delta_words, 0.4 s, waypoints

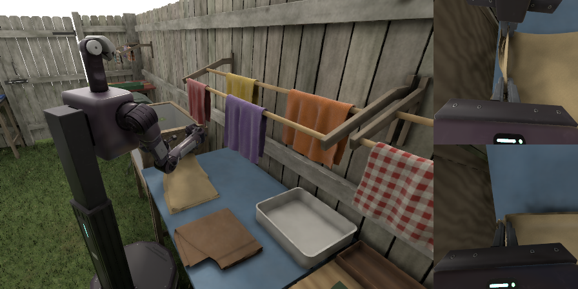R -180 715 1361, -12 90 41, 43 42 -80, 3. L -287 717 1301, 29 77 57, 43 43 -80, 7. Base. Camera 811, 0 44 90, 100 1 0

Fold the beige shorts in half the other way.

R right 4 up 12 near 8 tipaway 9 cw 1 tipleft 3 close 3 L right 2 up 13 near 9 tipaway 9 cw 1 tipleft 3 close 2 B500500500
